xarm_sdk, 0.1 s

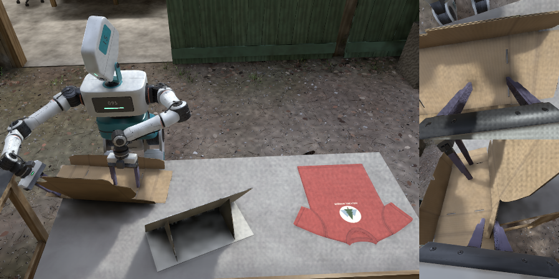R 547 -215 844, -3 59 -81, 93 -28 -24, 24. L 496 85 817, 18 -2 -98, 11 99 0, 100. Base. Camera 1574 483 2045, -75 1 -66, 3 100 -2
right.set_servo_cartesian([547.2, -215.1, 843.6, -163.7, -32.6, 64.1])
right.set_gripper_position(162)
left.set_servo_cartesian([496.2, 84.9, 816.8, -180.0, 10.3, 173.7])
left.set_gripper_position(664)
base.move(0.0, 0.0, 0.0)

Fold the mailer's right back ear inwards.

right.set_servo_cartesian([541.3, -212.3, 843.8, -164.6, -30.4, 59.4])
right.set_gripper_position(161)
left.set_servo_cartesian([495.3, 85.2, 810.8, -180.0, 10.0, 173.7])
base.move(0.1, 0.0, 0.0)
